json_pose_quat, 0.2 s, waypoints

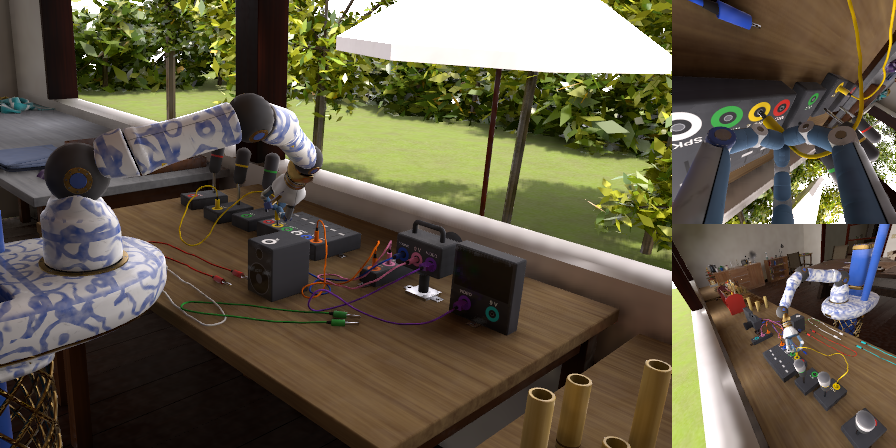R 684 195 854, 18 69 -70, 16 68 71, 1, tips 0 -8 130, 8 2 134, -8 2 134. Base. Camera -415 -1159 1376, 67 68 -31, 72 -69 5
{"arm": {"position": [0.684, 0.195, 0.854], "rotation": [0.055, 0.109, 0.916, 0.382], "gripper": 0.001, "thumb": [0.000, -0.008, 0.130], "index": [0.008, 0.002, 0.134], "middle": [-0.008, 0.002, 0.134]}, "base": [0.000, 0.000, 0.000]}

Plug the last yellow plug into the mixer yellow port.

{"arm": {"position": [0.684, 0.195, 0.852], "rotation": [0.045, 0.112, 0.937, 0.328], "gripper": 0.000, "thumb": [0.000, -0.004, 0.128], "index": [-0.007, -0.004, 0.123], "middle": [0.007, -0.004, 0.123]}}
